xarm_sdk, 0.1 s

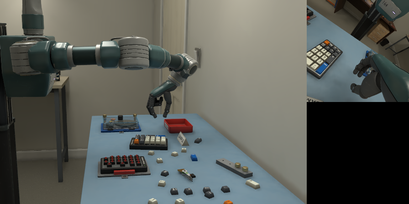R 521 -26 940, 1 -2 -100, -99 12 -1, 23, tips 15 28 125, 24 66 125, 7 66 126, -10 40 66, -21 40 60. Base. Camera 297 -1285 1246, 15 97 -20, 99 -15 1
arm.set_servo_cartesian([521.3, -25.9, 940.2, -179.6, -0.9, -96.9])
arm.set_gripper_position(206)
arm.move_thumb(14.7, 27.6, 124.7)
arm.move_index(24.1, 65.6, 125.3)
arm.move_middle(6.7, 66.1, 125.7)
arm.move_ring(-9.8, 40.4, 65.9)
arm.move_little(-21.4, 39.5, 59.5)
base.move(0.0, 0.0, 0.0)

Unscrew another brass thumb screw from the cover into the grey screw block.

arm.set_servo_cartesian([496.1, 28.7, 937.8, -179.4, -0.2, -119.4])
arm.set_gripper_position(205)
arm.move_thumb(14.8, 26.9, 124.6)
arm.move_middle(6.7, 66.6, 125.7)
arm.move_little(-21.3, 39.5, 59.7)
base.move(-0.1, 0.0, 0.0)
